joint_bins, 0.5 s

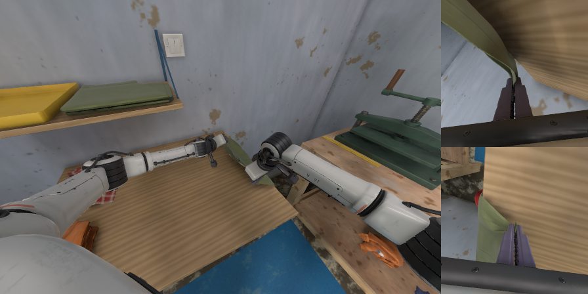R joints 73 0 -79 67 -121 77 9, 569 83 905, 30 17 -94, -82 55 -16, 3. L joints 56 41 -70 69 8 -26 -71, 765 307 917, 92 -3 -40, -24 76 -61, 4. Torso joints 400. Base. Head 26 37. Camera 148 38 1382, 72 35 -61, 44 -90 0

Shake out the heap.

128 128 128 128 128 128 128 7 128 128 128 128 128 128 128 10 128 128 128 128 128 128
